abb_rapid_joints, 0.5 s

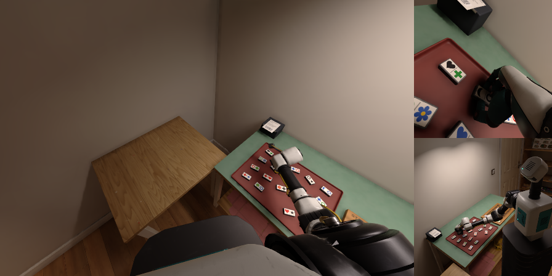R joints 4 33 71 3 -53 56, 412 -563 6, 0 0 -100, 59 -80 0, 13, tips 17 27 106, 17 66 108, 6 44 70, -10 40 62, -21 40 56. Torso joints 443. Base. Camera 67 -22 744, 65 -14 -75, -21 -98 0
MoveAbsJ [4.1,33.0,70.5,2.7,-53.1,56.3], vmax, fine, tool0;
g_MoveTo 12.9;
Set_thumb [17.3,26.8,106.2];
Set_index [17.5,65.7,107.6];
Set_middle [6.3,43.7,69.6];
Set_ring [-9.7,40.2,62.0];
Set_little [-20.9,40.3,55.9];
Set_torso [443.3];
Set_base [0.0,0.0,0.0];

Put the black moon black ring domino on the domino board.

MoveAbsJ [-3.6,39.1,82.4,8.9,-56.1,56.3], vmax, fine, tool0;
g_MoveTo 0.0;
Set_thumb [17.4,32.3,104.9];
Set_index [18.6,58.5,105.4];
Set_middle [6.3,43.7,64.2];
Set_ring [-9.6,40.6,57.7];
Set_little [-21.3,41.2,52.2];
Set_base [0.0,0.1,0.0];
